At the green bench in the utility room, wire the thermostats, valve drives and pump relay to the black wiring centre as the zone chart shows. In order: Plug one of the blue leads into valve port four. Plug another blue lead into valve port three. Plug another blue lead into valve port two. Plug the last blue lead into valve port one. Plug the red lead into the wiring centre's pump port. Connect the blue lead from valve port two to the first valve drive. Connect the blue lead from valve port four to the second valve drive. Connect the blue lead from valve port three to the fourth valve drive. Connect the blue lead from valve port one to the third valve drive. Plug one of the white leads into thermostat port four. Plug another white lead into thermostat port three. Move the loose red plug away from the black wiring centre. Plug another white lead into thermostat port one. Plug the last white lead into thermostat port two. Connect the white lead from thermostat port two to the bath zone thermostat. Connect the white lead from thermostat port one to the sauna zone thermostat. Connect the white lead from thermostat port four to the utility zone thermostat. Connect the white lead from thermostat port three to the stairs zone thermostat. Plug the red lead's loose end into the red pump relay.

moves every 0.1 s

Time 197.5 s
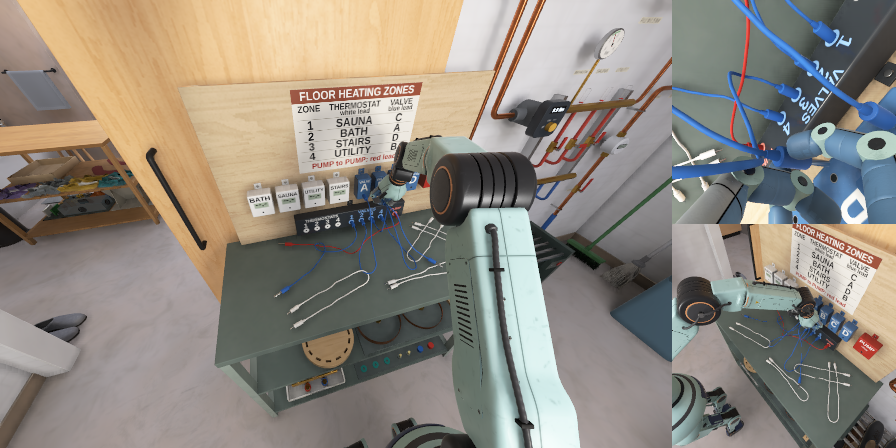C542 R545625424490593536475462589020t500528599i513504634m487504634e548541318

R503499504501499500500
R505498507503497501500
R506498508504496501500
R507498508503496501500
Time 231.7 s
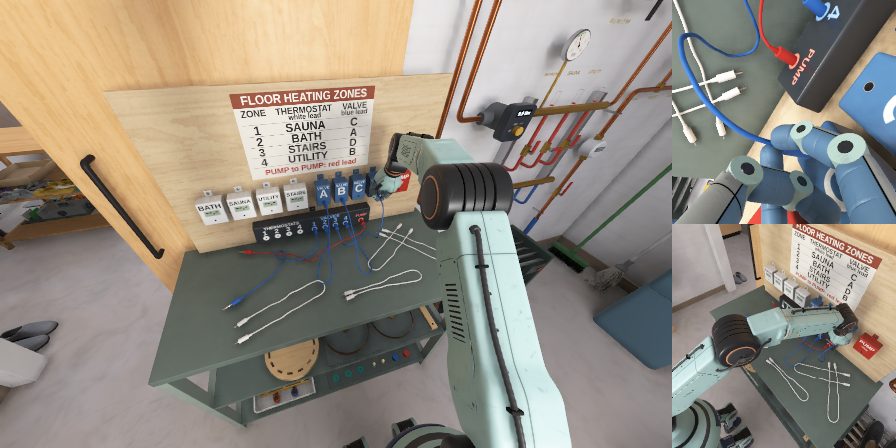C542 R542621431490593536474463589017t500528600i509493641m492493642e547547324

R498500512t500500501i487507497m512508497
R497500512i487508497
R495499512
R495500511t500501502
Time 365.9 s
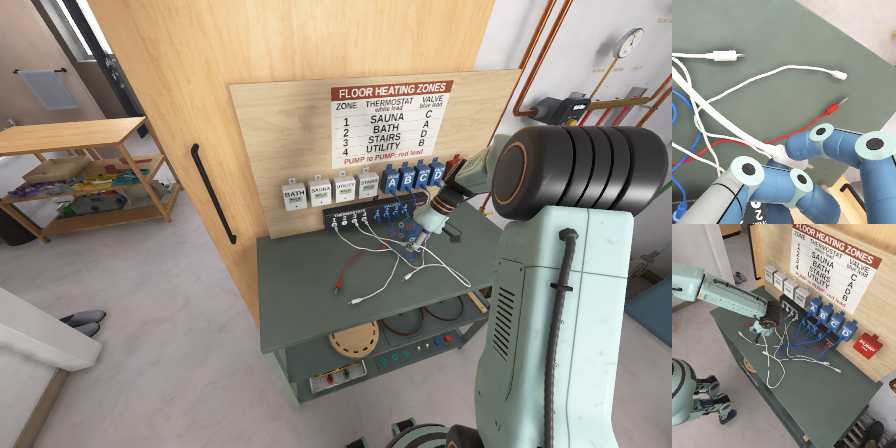C542 R555627372458590492411457484018t500528602i512503633m489501632e559528305

R479477521500520499500
R476485524500523500500
R476493525500524500500
R475498525500524499500
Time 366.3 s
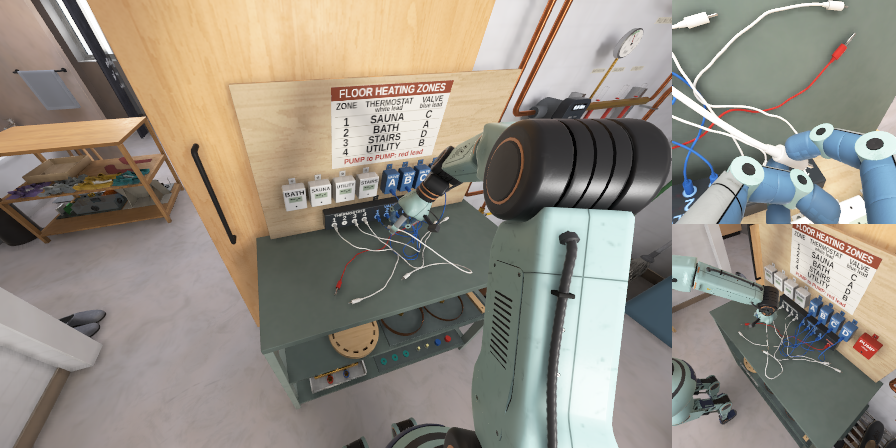C542 R544619384459591507411458518018t500528602i512503633m489501632e554526302

R475500524499524499500
R474500525500524499500
R475500525500524499500
R475500525500524499500
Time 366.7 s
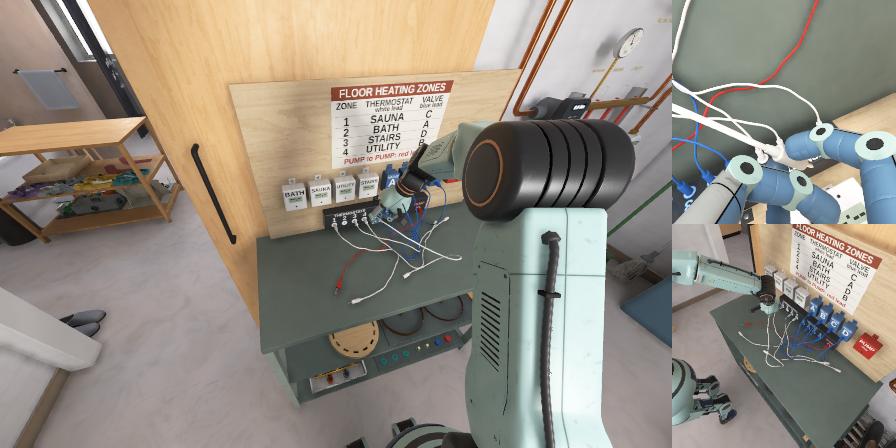C542 R533619395466592520422460549018t500528602i512503633m489501632e549526303

R474501525500524499500
R474502524500524499500
R474506524500524499500
R474513525500524499500
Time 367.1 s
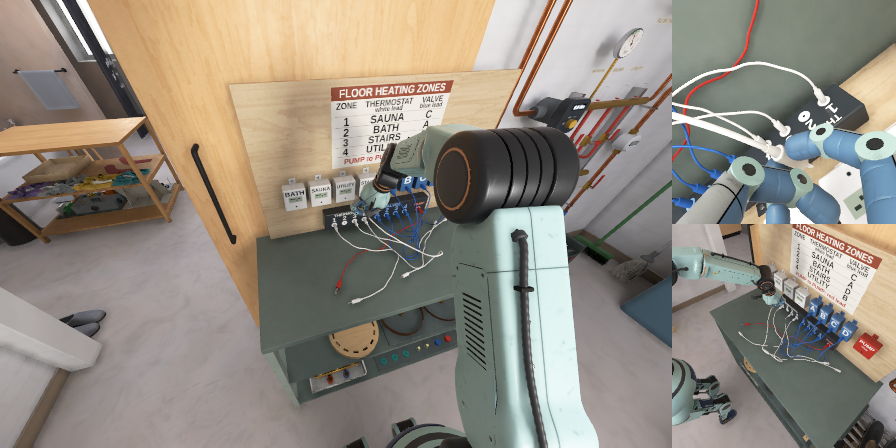C542 R523621405475592529440461570018t500528602i512503633m489501633e543529307

R477522523500522499500
R480531520500519500500
R483536516500516500500
R486537513500513500500
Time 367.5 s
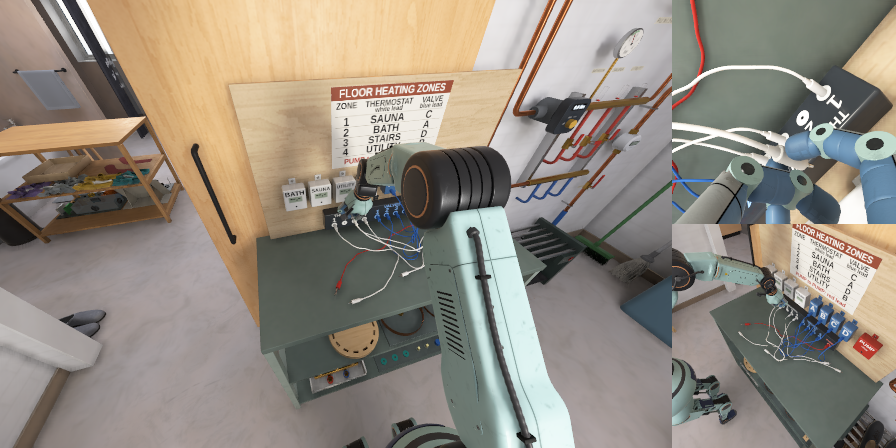C542 R514635415485593534465463586019t500528602i512503633m488500633e536538315

R489537510500510500500
R492536509500508500500
R495532507500505500500
R497529504500503500500
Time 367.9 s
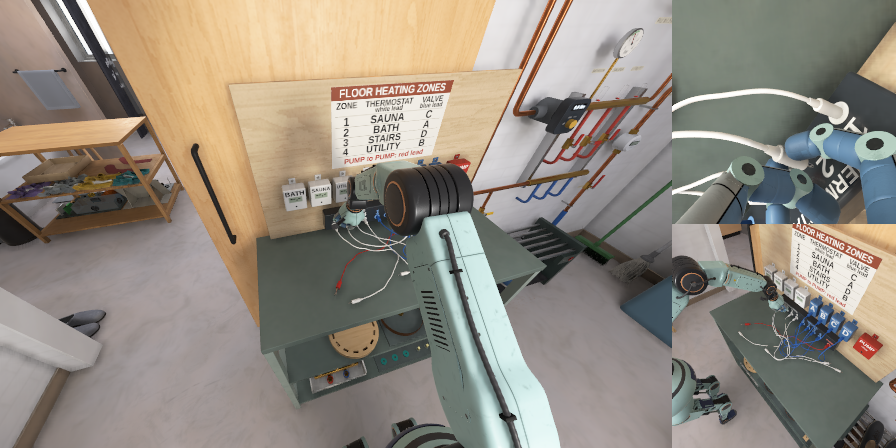C542 R511649418489593535474463589019t500528602i512503633m488500633e532548322

R499525502
R499521502
R500512501
hold
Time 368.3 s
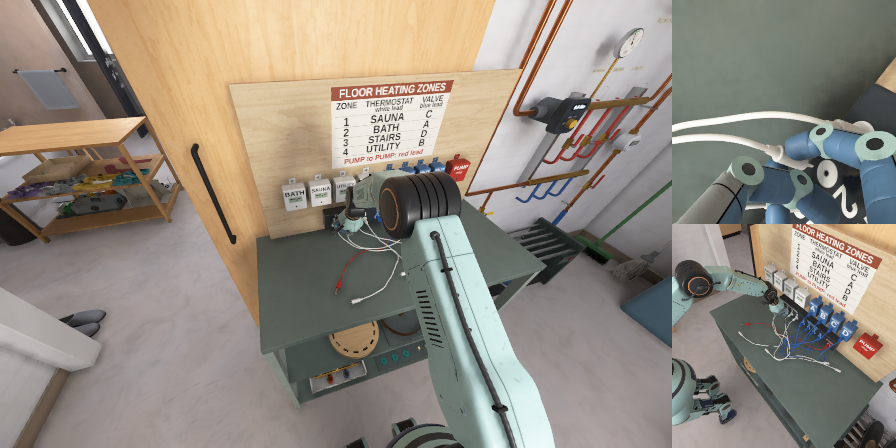C542 R510657419489593535475463589019t500528602i512503633m488500633e532553325

hold
hold
hold
R501499503501495499500
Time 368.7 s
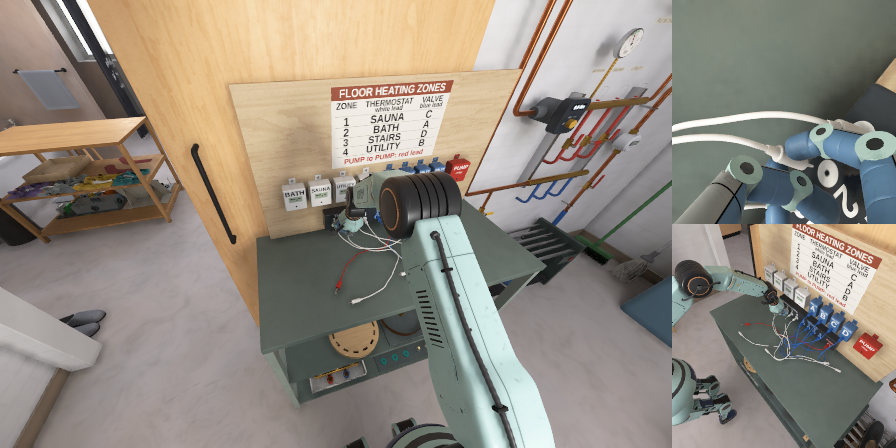C542 R510657419489593535473463589019t500528602i512503633m488500633e532553325

R502498506501490499500
R503497508500488499500
R503497508500489500500
hold
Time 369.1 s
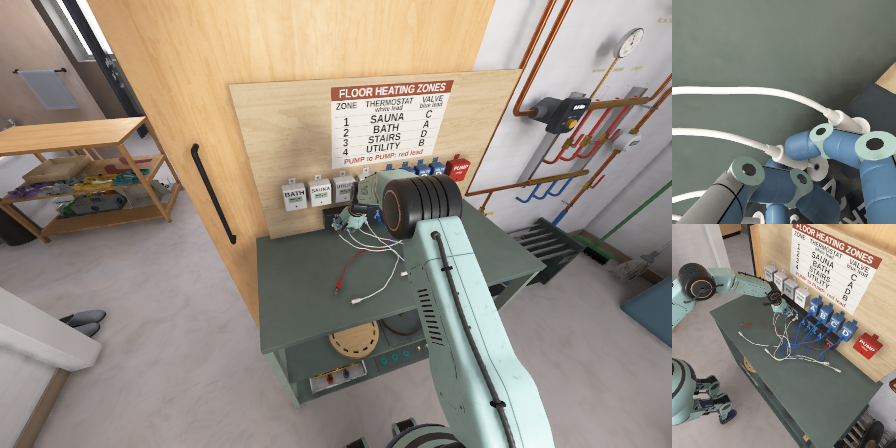C542 R511656422485593534460463584019t500528602i512503633m488500633e533555326

R500499501501498500500
R500500500
hold
hold
hold
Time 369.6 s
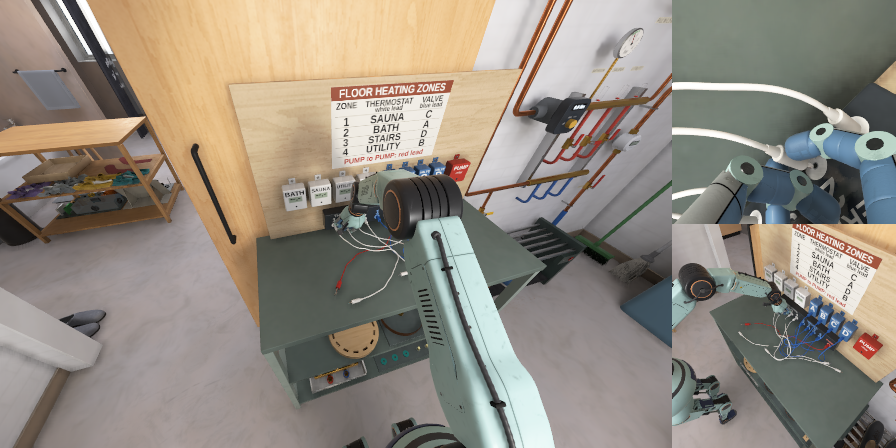C542 R512655422484593534459462583019t500528602i512503633m488500633e534555326

R499500501500499500500
R499500503
R499500504499501500500
R499500504499503500500
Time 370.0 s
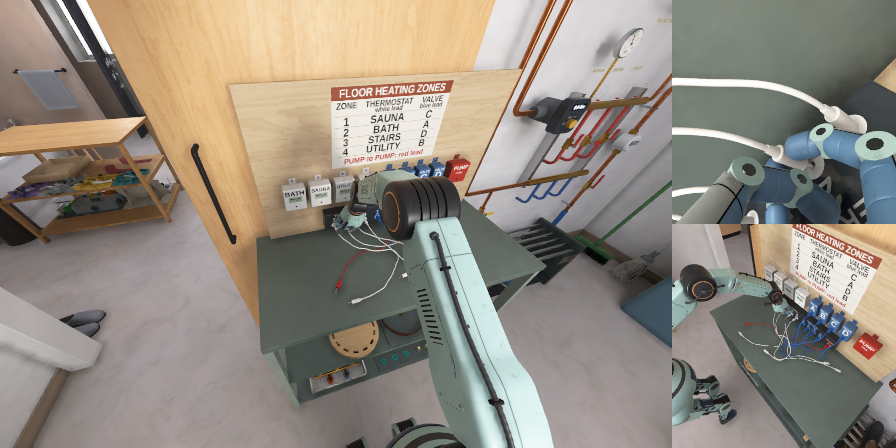C542 R511655424484593534459463583019t500528602i512503633m488500633e533556327

R499500503500506500500
R499499502501507500500
R498499503501505500500
R497500504
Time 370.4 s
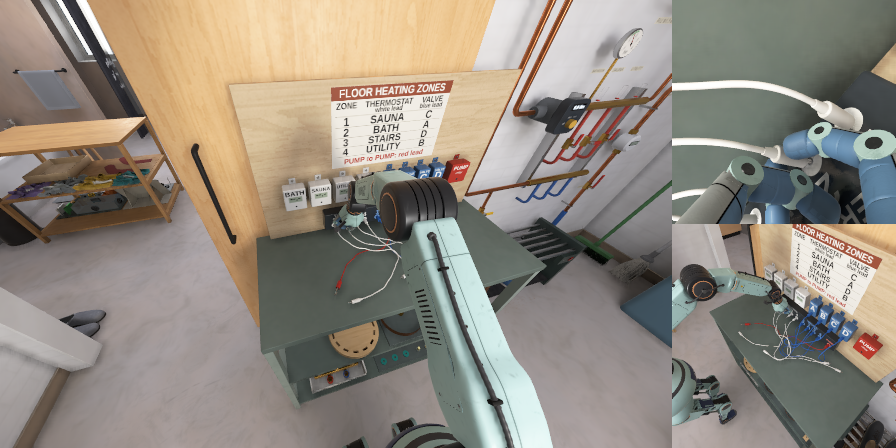C542 R511655425487593535466462586018t500528602i512501633m489500632e532556327

R498500505
R499500506
hold
hold
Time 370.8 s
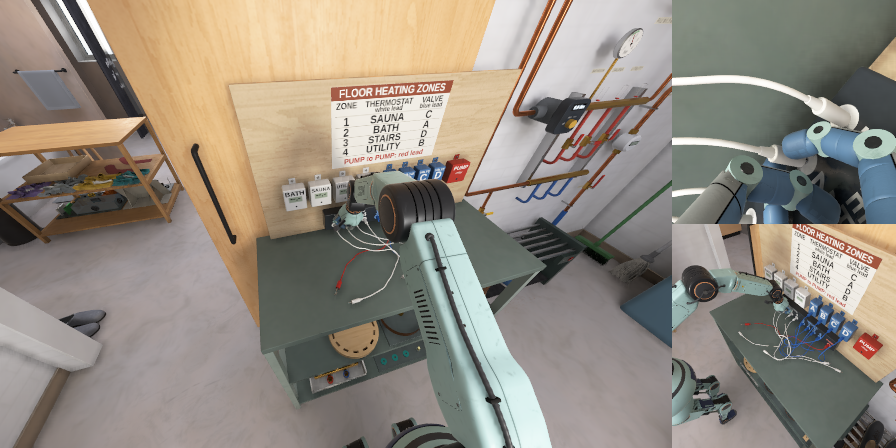C542 R510655426487593535466462586018t500528602i512501632m489498631e532558328

hold
hold
hold
Rt500500497i508505503m492504505
Rt500500498i510508504m489509506
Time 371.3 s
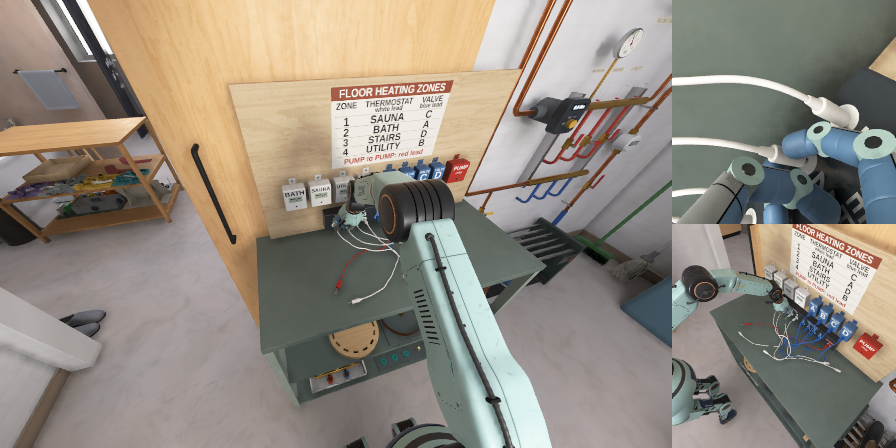C542 R510655426487593535466462586019t500528602i512501633m488498632e532558328

Ri511512507m490513508
Rt500499498i513510506m488512507
Rt500499500i507505505m489514506
Rt500500502i503500502m489515505
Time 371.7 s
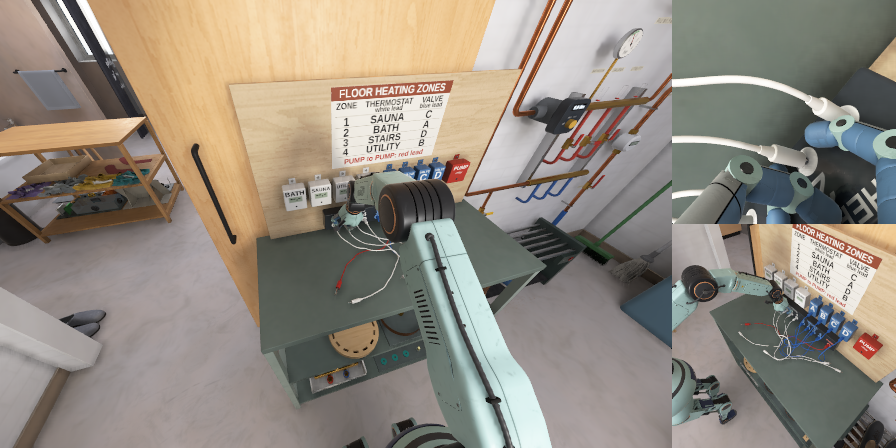C542 R510655426487593536466462586036t500527599i525513640m478506639e532558328

Rt500501503i502498502m489516505
Ri501496501m489517504
Ri502495501m490517504
Ri503494500m492518502
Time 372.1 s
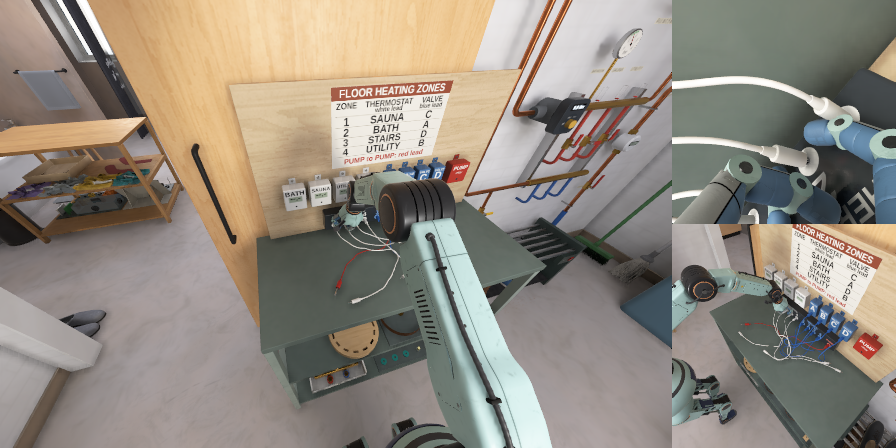C542 R510655426487592536467462586039t500528602i525511641m475509641e532557328

hold
Ri504497499m494517501
Ri505499499
R500499500500500499500i505502499m494516500
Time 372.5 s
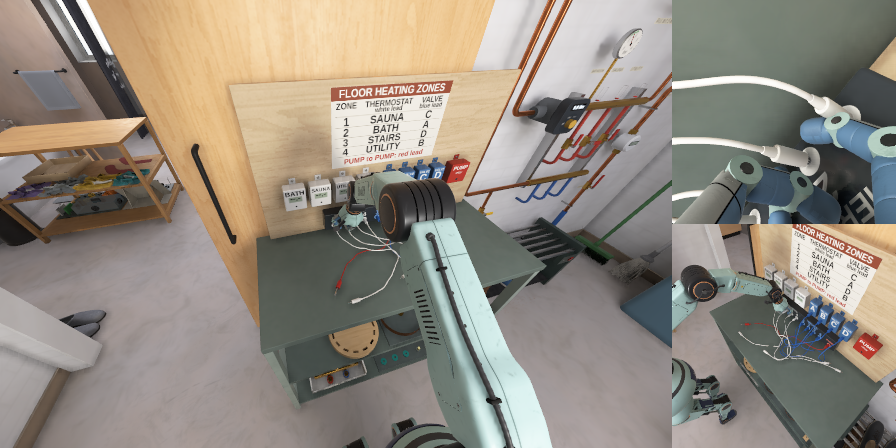C542 R511655426487592536468462587038t500528602i525508640m476509641e532557328

R502497496500501499500i506505500m493516501
R502496493500502500500i504507501m493513501
R503497492500503500500i500505502m495505502
R503497490499503500500i497500501m499493502
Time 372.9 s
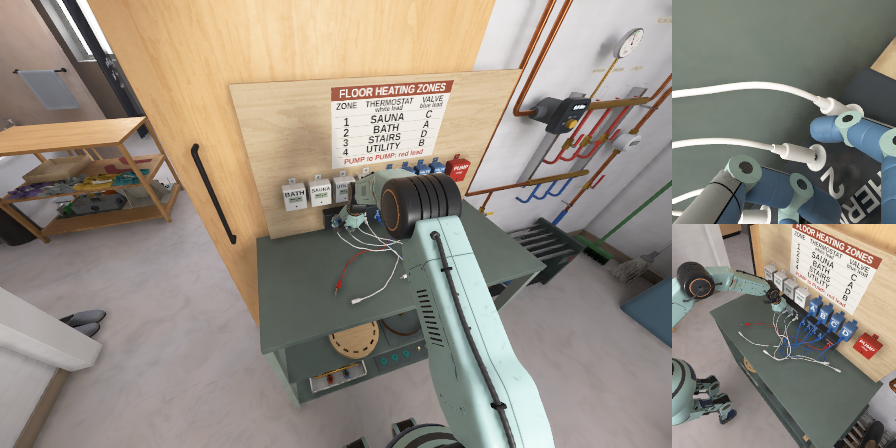C542 R512654422488592537471462588051t500529602i530514640m469523642e532553325

R503497490499503499500i495497503m504489503
Ri495497503
R500500498500501500500i495498503m508494501
R500500500i496500502m506498501
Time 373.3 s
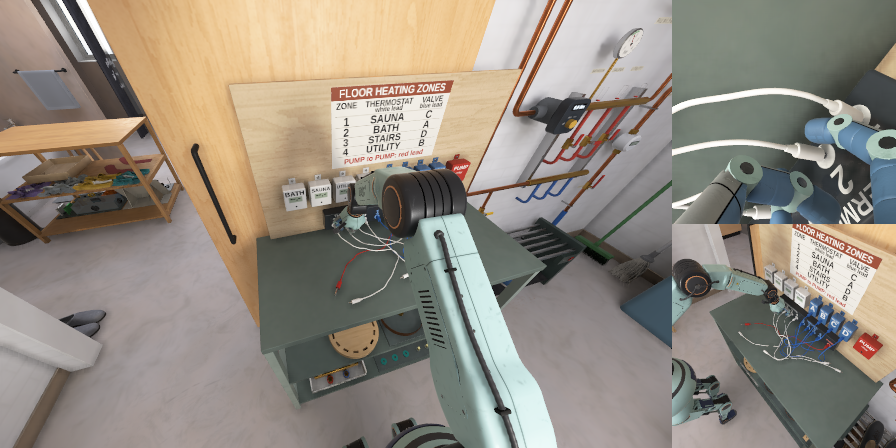C542 R512654420490593536474462589042t500528602i526512643m472513645e532551324

Ri497500502m505500501
Ri492497502m508498502
Rm508497501
Ri492496500m508496500
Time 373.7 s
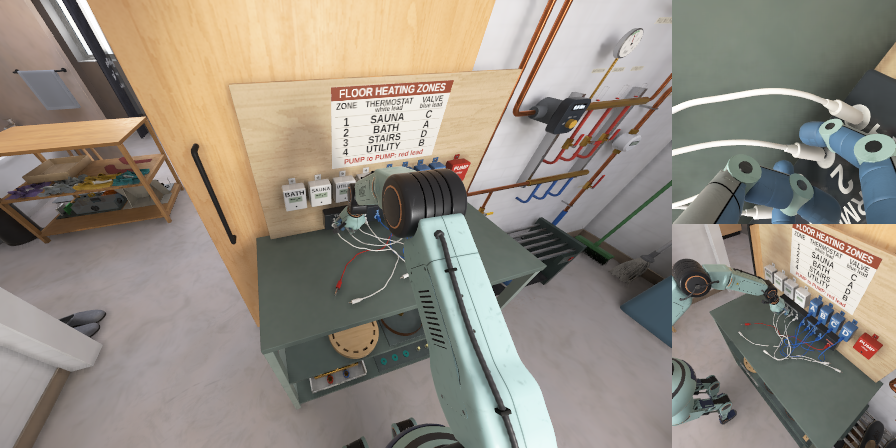C542 R512654420490593536474462589032t500529602i519510646m481511647e532551324

Ri490495498m510494498
Ri490494497m511494497
Ri490494497m511494497
Ri490494496m510495496
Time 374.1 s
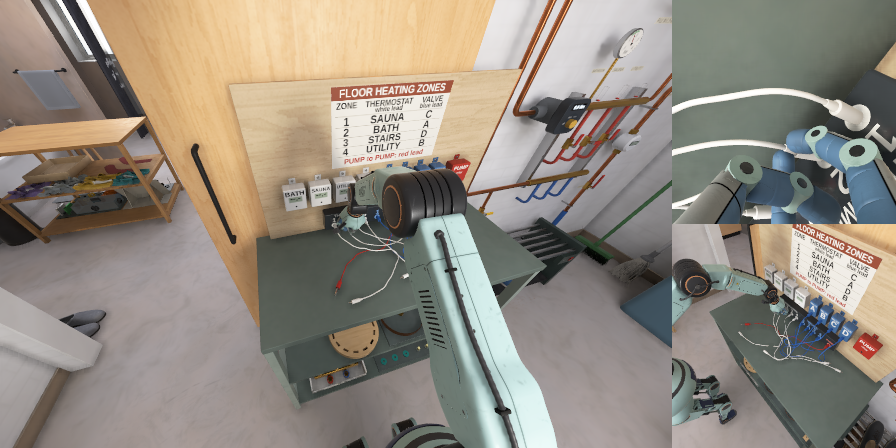C542 R512654420490593536474462589018t500529602i510505645m490505645e532551324

Ri489495496m512494495
Ri488495495
Rt500500499i488496495
Rt500499498m511496494
